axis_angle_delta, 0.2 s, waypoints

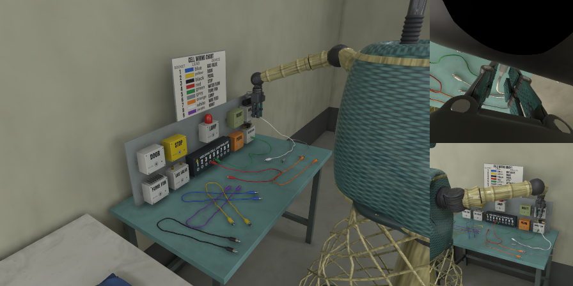R 841 -562 217, -2 0 -100, 3 -100 -1, 24. Base. Camera -26 971 775, 58 -71 -40, -79 -61 -3

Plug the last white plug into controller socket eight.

position: 0.0 -0.2 0.0
base: 0.0 0.0 0.0
